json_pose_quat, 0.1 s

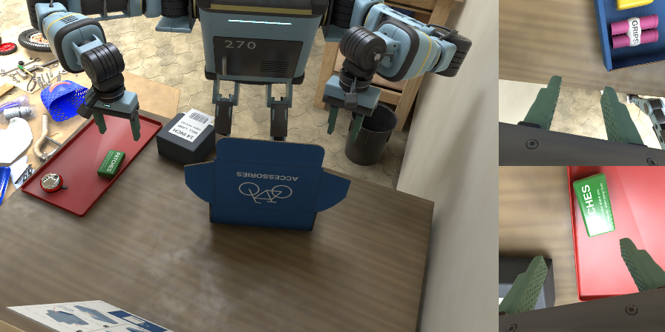R 465 -340 114, -2 1 -100, -22 -98 -1, 81. L 519 198 203, 14 -1 -99, -45 -89 -5, 44. Base. Camera 1291 -36 906, -68 2 -73, -2 100 5
{"right": {"position": [0.465, -0.340, 0.114], "rotation": [0.004, -0.994, 0.109, 0.012], "gripper": 0.081}, "left": {"position": [0.519, 0.198, 0.203], "rotation": [0.011, -0.970, 0.235, -0.068], "gripper": 0.044}, "base": [0.000, 0.000, 0.000]}

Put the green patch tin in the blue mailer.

{"right": {"position": [0.457, -0.363, 0.113], "rotation": [0.001, -0.993, 0.119, 0.023]}}
